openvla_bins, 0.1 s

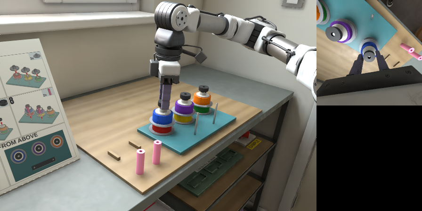R 16 -11 739, -7 91 41, 12 42 -90, 37. Base. Camera 404, 7 -91 -41

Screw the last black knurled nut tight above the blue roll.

128 128 128 129 115 122 51 128 128 128
